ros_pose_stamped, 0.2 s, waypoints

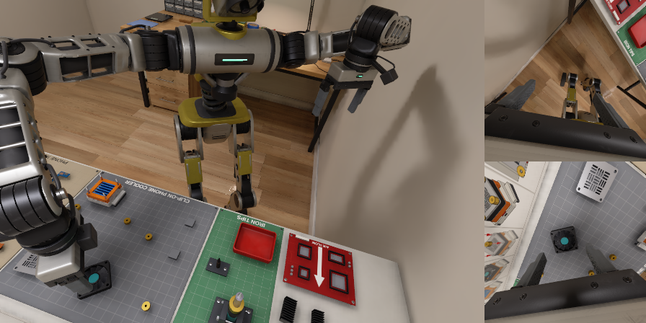R 498 -406 77, 0 0 -100, -99 -11 0, 76. L 319 231 260, 0 0 -100, -1 -100 0, 110. Base. Camera 741 -228 571, -64 31 -70, 32 94 13
right_pose: {position: {x: 0.4983, y: -0.4063, z: 0.0767}, orientation: {x: 0.745, y: -0.667, z: -0.002, w: 0.001}}
right_gripper: {position: 0.0758}
left_pose: {position: {x: 0.3189, y: 0.2315, z: 0.2595}, orientation: {x: 1.000, y: -0.004, z: 0.000, w: 0.001}}
left_gripper: {position: 0.1100}
base: {forward: 0.0000, left: 0.0000, turn_left: 0.000}

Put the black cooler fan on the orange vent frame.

right_pose: {position: {x: 0.4988, y: -0.4078, z: 0.0508}, orientation: {x: 0.744, y: -0.668, z: 0.002, w: -0.001}}
left_pose: {position: {x: 0.3185, y: 0.2310, z: 0.2604}, orientation: {x: 1.000, y: -0.004, z: 0.000, w: 0.001}}
base: {forward: -0.0001, left: 0.0000, turn_left: 0.000}
